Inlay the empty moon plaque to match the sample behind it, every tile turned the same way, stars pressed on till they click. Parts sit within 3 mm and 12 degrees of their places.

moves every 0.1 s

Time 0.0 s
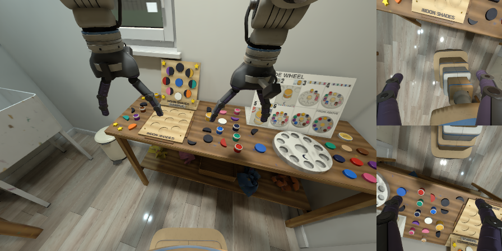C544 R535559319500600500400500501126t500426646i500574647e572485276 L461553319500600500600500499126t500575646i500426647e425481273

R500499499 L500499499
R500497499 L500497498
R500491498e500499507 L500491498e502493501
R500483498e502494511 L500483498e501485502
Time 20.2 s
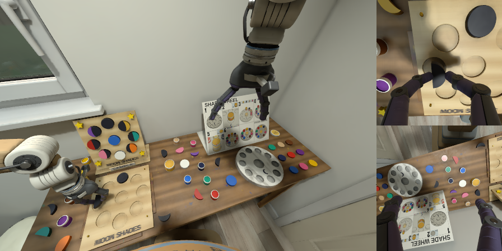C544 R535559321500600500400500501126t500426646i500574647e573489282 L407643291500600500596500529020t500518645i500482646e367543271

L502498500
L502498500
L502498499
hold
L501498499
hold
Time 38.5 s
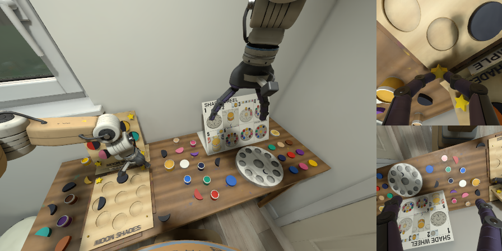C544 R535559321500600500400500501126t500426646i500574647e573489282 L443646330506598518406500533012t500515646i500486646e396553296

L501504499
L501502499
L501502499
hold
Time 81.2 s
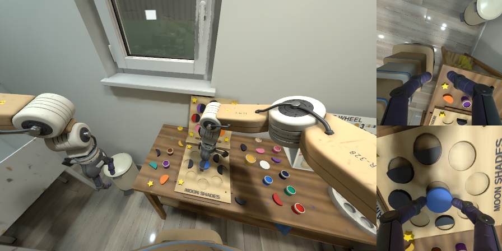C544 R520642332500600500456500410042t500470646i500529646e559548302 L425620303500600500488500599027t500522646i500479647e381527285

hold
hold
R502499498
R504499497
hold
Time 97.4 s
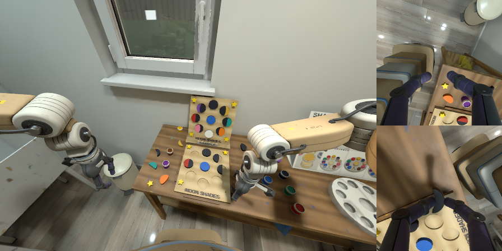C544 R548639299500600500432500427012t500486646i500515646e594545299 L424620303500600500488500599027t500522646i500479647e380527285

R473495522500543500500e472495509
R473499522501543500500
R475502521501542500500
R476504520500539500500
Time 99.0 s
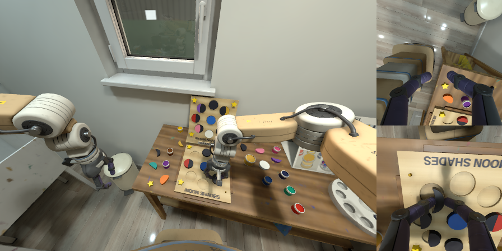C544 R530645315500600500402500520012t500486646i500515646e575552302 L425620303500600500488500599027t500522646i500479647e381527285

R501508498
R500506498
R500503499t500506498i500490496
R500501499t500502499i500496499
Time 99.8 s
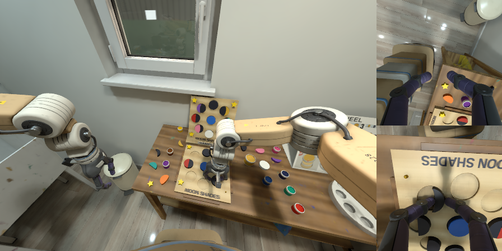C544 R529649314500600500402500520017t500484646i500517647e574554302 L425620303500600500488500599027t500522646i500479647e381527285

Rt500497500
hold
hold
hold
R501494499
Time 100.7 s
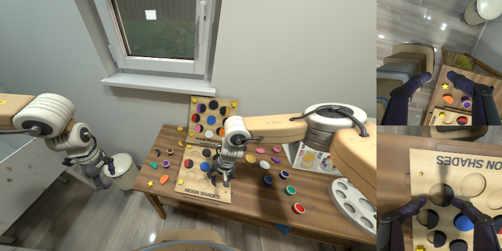C544 R535645314500600500401500516044t500469646i500529647e583551301 L425620303500600500488500599027t500522646i500479647e381527285

R559497500500483500500
R561498503500482500500
R560499508500482500500
R559499514500481500500
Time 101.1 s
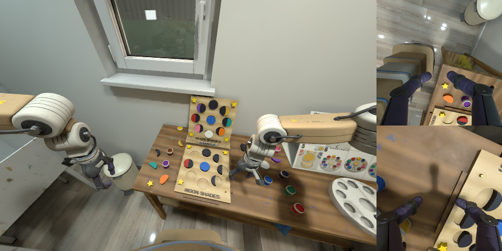C544 R560644315500600500401500490057t500463646i500536647e604546294 L424620303500600500488500599027t500522646i500479647e380527285

R558499518500481499500
R556499523500481499500e515491491
R552499527500482500500
R546498528500484500500
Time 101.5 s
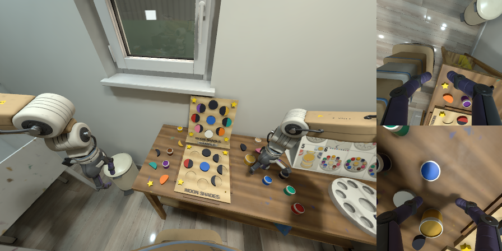C544 R584645324499600500407499462058t500463646i500537647e612543289 L424620303500600500488500599027t500522646i500479647e380527285

R538498526501486499500
R527498520501490499500
R515499511501494499500
R506499504
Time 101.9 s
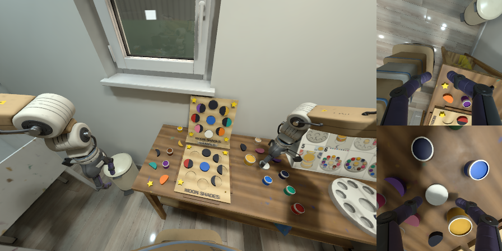C544 R600645335499600500416499446058t500463646i500537647e610544290 L424620303500600500488500599027t500522646i500479647e380527285

hold
hold
R499498499500500500500
hold
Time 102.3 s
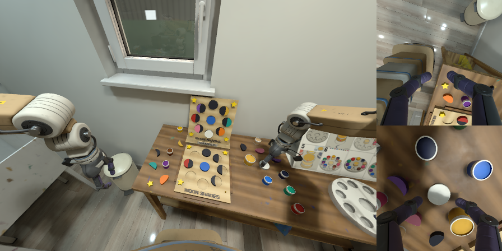C544 R600645335500600500416500445058t500463646i500537647e610544290 L424620303500600500488500599027t500522646i500479647e380527285

R500503499
R500511499
R500515499
R500514499
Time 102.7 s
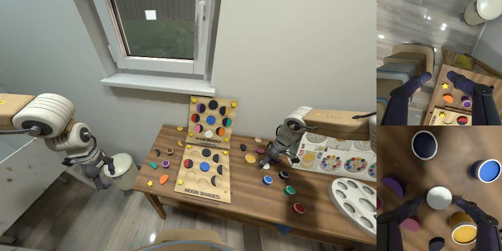C544 R600650335500600500416500445058t500463646i500537647e609547291 L424620303500600500488500599027t500522646i500479647e380527285

R500509499t500511500i500489500
R500503498t500504499i500495499
Rt500504500i500496500
Rt500501500i500498500
Rt500506499i500493499
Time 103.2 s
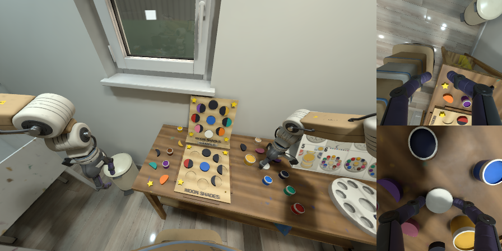C544 R600652335500600500416500445045t500469646i500530647e608549291 L424620303500600500488500599027t500522646i500479647e380527285

Rt500509498i500488497
Rt500510498i500486497
hold
hold
Rt500509498
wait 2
R500496499
R500491499
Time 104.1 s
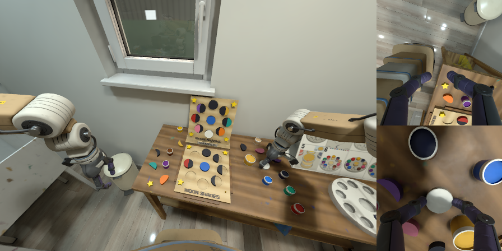C544 R600651335500600500416500445043t500470646i500530646e608548291 L424620303500600500488500599027t500522646i500479647e380527285

R497483497500499500500
R494473494500498500500
R485468487500496500500
R472468478500492500500
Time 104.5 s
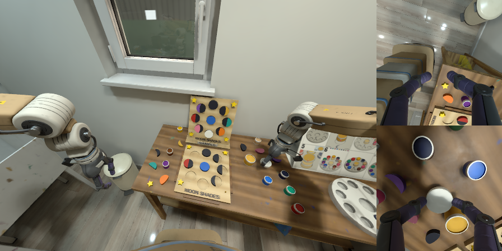C544 R598643334500600501418500443043t500470646i500530646e612541289 L424620303500600500488500599027t500522646i500479647e380527284

R460475473499488500500
R452486470499486500500
R445493470499485500500
R444497472499484500500
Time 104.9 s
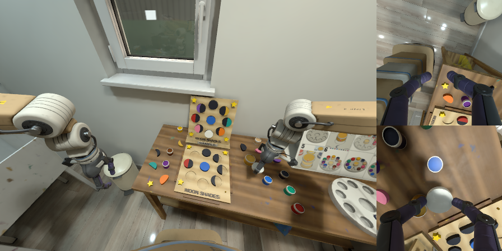C544 R580635323500600501429501429043t500470646i500530646e611537290 L424620303500600500488500599027t500522646i500479647e380527285

R442499476499484501500e468501519
R440499479499484501500e460501521
R439499483499484500500e453500522
R439499486500484500500
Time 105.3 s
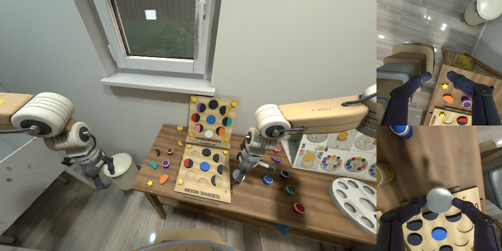C544 R552634313501600500451500413043t500470646i500530646e595537298 L424619303500600500488500599027t500522646i500479647e380527285

R438500490500484501500
R439503494499484501500
R444507497500486501500
R455513499501489501500
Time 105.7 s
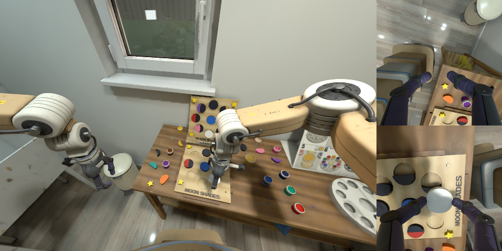C544 R525636310500600499472500404043t500470646i500530646e571540303 L425620303500600500488500599027t500522646i500479647e381527285

R470515500500492501500
R487513500
R496508500501499500500
R500502500
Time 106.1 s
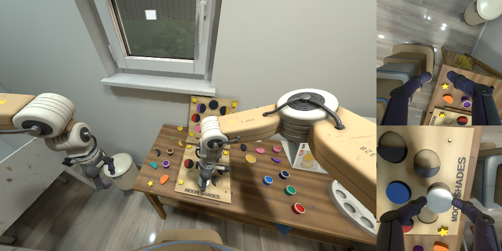C544 R517642310500600499480499402043t500470646i500530646e562544303 L425620303500600500488500599027t500522646i500479647e381527285

R501500499501500501500
hold
hold
R502504499
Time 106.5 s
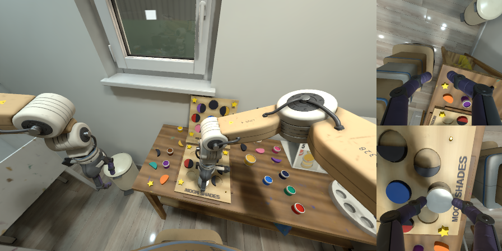C544 R516643311500600500480500402043t500470646i500530646e562545303 L425620303500600500488500599027t500522646i500479647e381527285

R502510499
R502510499
R501508498
R501506498
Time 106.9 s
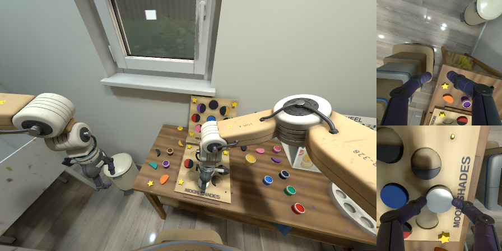C544 R517647311500600500480500402043t500470646i500530646e561548302 L425620303500600500488500599027t500522646i500479647e381527285

R501504499500500500500t500507499i500490498
Rt500502500i500496500
Rt500499500i500501500
Rt500497500i500503500
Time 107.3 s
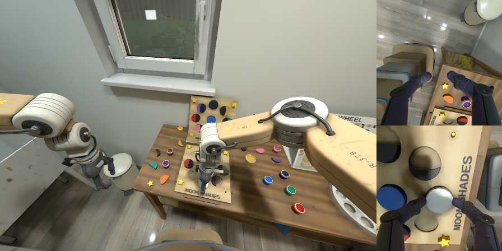C544 R517649311500600500480500402045t500469646i500530647e561549302 L425620303500600500488500599027t500522646i500479647e381527285

Rt500496500i500504500
hold
hold
Rt500499500
Rt500499500i500501500
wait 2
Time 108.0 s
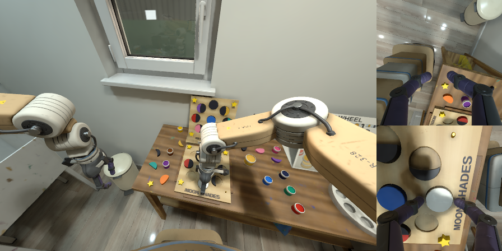C544 R517649311500600500480500402053t500465646i500534647e561549302 L425620303500600500488500599027t500522646i500479647e381527285

R501494499
R501488499
R501479499e502483501
R501471499
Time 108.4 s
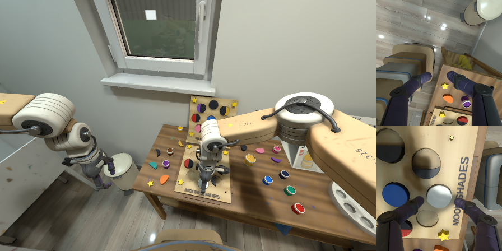C544 R517645310500600500480500402053t500465646i500535647e562545303 L425620303500600500488500599027t500522646i500479647e381527285

R501467499
R501468499
R501475499
R501484499
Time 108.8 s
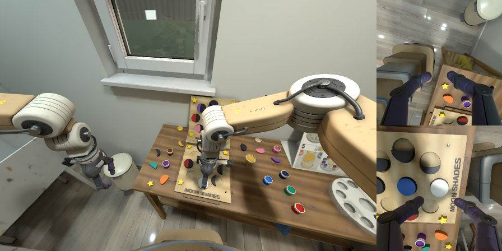C544 R517631311500600500480500402053t500465646i500535647e564536303 L425620303500600500488500599027t500522646i500479647e381527285

R501493499
R501497499
hold
hold
B500500501
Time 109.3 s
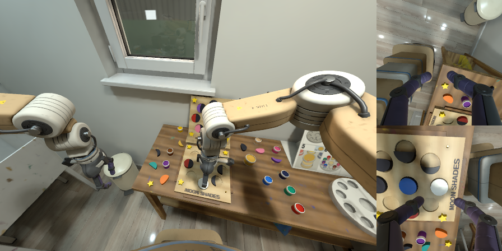C544 R517629311500600500480500402053t500465646i500535647e564535303 L425620303500600500488500599027t500522646i500479647e381527285

B503496510
B507490526
B512484542
B516479554
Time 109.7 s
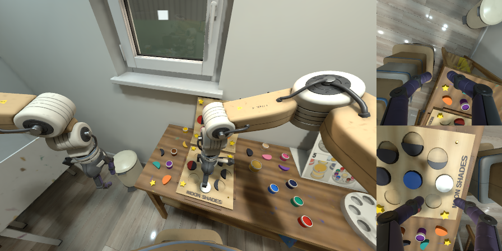C544 R517630311500600500480500402053t500465646i500535647e565535301 L425620304500600500488500599027t500522646i500479647e382527287

B518476562
B519476563
B517478557
B513483544
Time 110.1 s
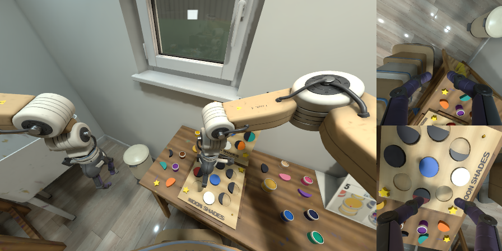C544 R517630310500600500480500402053t500465646i500535647e564535301 L424620303500600500488500599027t500522646i500479647e380527285

B508489528
B504495513
hold
hold
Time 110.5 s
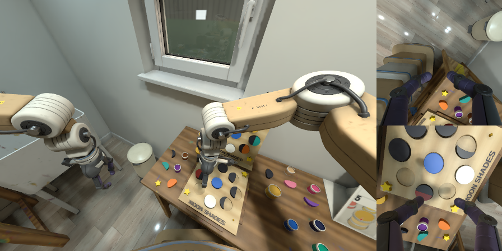C544 R517629310500600500480500402053t500465646i500535647e564535303 L425620303500600500488500599027t500522646i500479647e381527284

hold
hold
R508499498500501500500t500507500i500493500
R516500496t500512500i500488500
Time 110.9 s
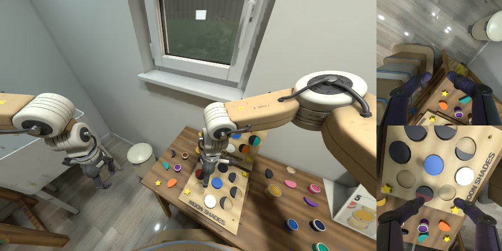C544 R519630310500600500479500402047t500468646i500532647e565535303 L425620303500600500488500599027t500522646i500479647e381527285

R529500494500503500500t500512500i500488500
R541501492500505500500t500504499i500494499
R551502491500505500500t500503500i500496500
R557503489500506500500t500504499i500495499
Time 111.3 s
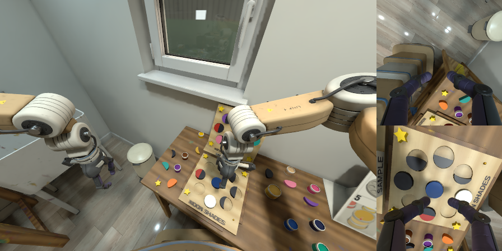C544 R537631307500600500472500404029t500477646i500522647e581536302 L425620303500600500488500599027t500522646i500479647e381527285

R561503488500506500500t500502500i500498500
R561503488500506500500t500503499i500495499e554498480
R560503489499507500500t500499500i500501500
R559503489499507499500
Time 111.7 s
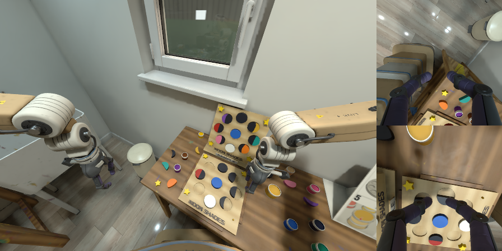C544 R563633302499600500463500407024t500479645i500519646e605536293 L424620303500600500488500599027t500522646i500479647e380527285

R560504489500506499500t500499501
R559504489500506499500
R560504488500506500500
R559504489500507500500
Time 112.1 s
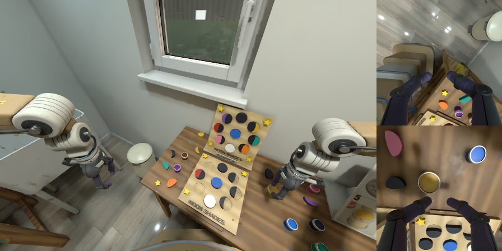C544 R589635298499600500454500411026t500478646i500521646e626538275 L424620303500600500488500599027t500522646i500479647e380527285

R559505489500507499500
R558505490500506499500
R557506489500506499500
R556508489500506499500
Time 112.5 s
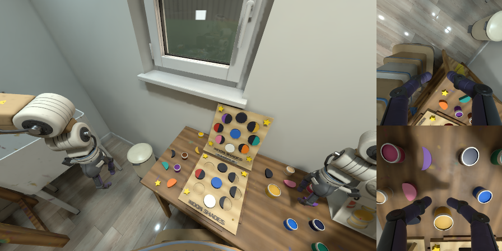C544 R615638293499600500446499416026t500478646i500521646e637541255 L424620304500600500488500599027t500522646i500479647e380527285

R550511490500506499500
R539512492500505499500
R525511495
R512509498501501499500
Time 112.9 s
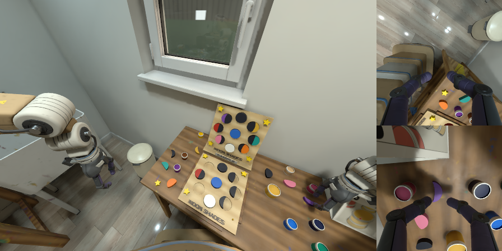C544 R629643291499600499441499419026t500478646i500521646e639543248 L424620304500600500488500599027t500522646i500479647e380527285

R503504499
hold
hold
hold
hold
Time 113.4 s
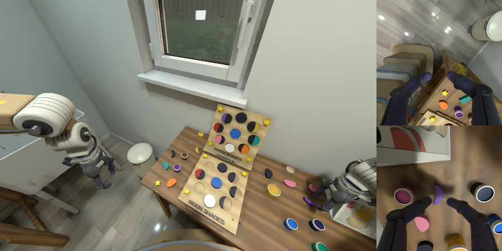C544 R630645291500600500441500419026t500478646i500521646e640543247 L424620304500600500488500599027t500522646i500479647e380527285

R498498500
R497498501
hold
hold
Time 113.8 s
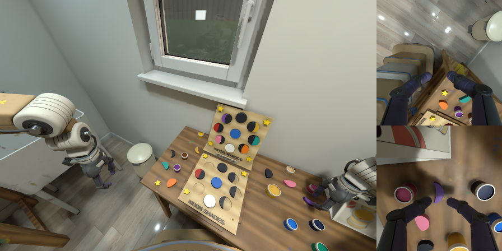C544 R630645291500600500441500419026t500478646i500521646e639543248 L424620304500600500488500599027t500522646i500479647e380527285

hold
R500506497
R501514496500499500500
R500515497
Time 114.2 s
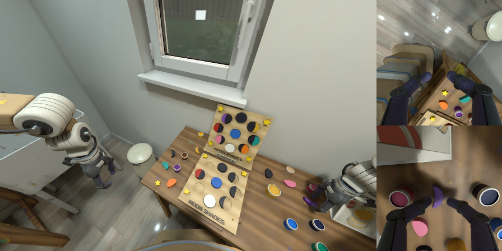C544 R630649290500600500442500419026t500478646i500521646e639544249 L424620304500600500488500599027t500522646i500479647e380527285

R499512499t500506500i500496501
R499506499
Rt500506500i500495500
Rt500506500i500494500
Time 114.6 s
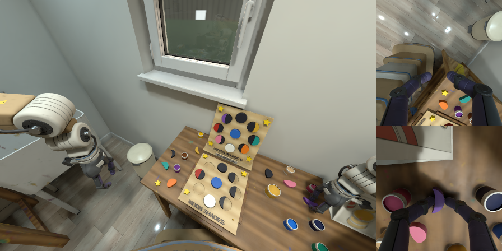C544 R630652290500600500442500419016t500485646i500517647e639545250 L424620304500600500488500599027t500522646i500479647e380527285

Rt500506500i500494500
Rt500502499i500497499
Rt500505497i500492496
Rt500508496i500487494
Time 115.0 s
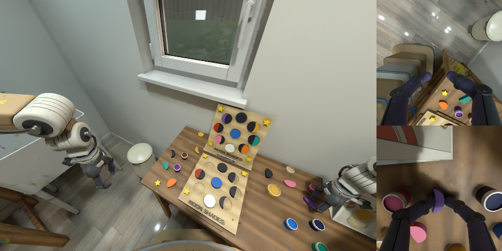C544 R630652290500600500442500419013t500486646i500516647e639545250 L424620304500600500488500599027t500522646i500479647e380527285

Rt500509496i500486494
hold
hold
hold
hold
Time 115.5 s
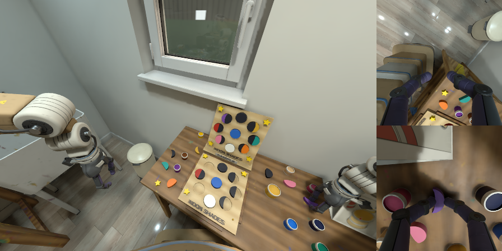C544 R630652290500600500442500419012t500487646i500515646e639545250 L424620304500600500488500599027t500522646i500479647e380527285

R500493499
R498487500
R492478502500503500500
R482471506500507500500
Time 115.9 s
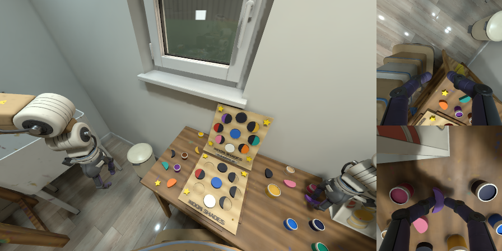C544 R628645291500600501439500421012t500487646i500515646e639544249 L424620304500600500488500599027t500522646i500479647e380527285

R465472513499513500500
R450479519499519500500
R443489523499522500500
R439495524500523500500
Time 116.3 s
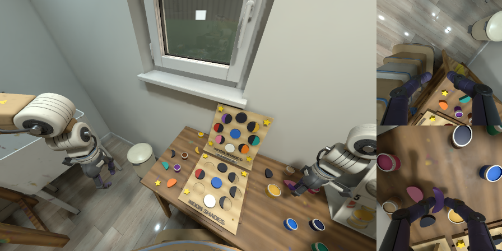C544 R607638301500600500419500441012t500487646i500515646e635542260 L424620304500600500488500599027t500522646i500479647e380527285

R437498524500524500500
R438499523500524500500
R438498523500525501500
R438498524500525501500e454503545
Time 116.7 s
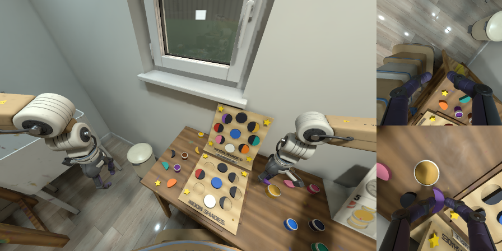C544 R580638311500600500403500474012t500487646i500515646e621544281 L424619303500600500488500599027t500522646i500479647e380527285

R438499524500524501500
R440498523500524500500
R440498523501524500500e444503529
R439499523501524500500e438499525
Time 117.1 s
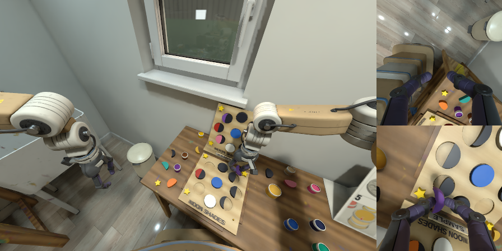C544 R553638322501600499400501510012t500487646i500515646e598545297 L424619303500600500488500599027t500522646i500479647e380527284

R439499524501524501500e435497520
R441500522501523501500e435499513
R448503520501520500500
R456507517501517500500
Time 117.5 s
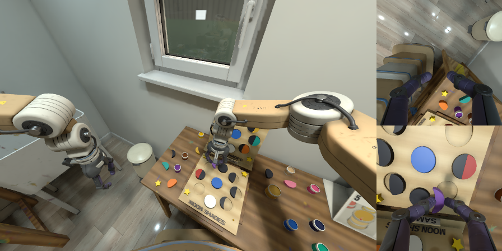C544 R529640332501600499409501541012t500487646i500515646e570546303 L425620303500600500488500599027t500522646i500479647e381527285

R472508511501512501500
R487508505502506501500
R497504502
R501500500501500500500
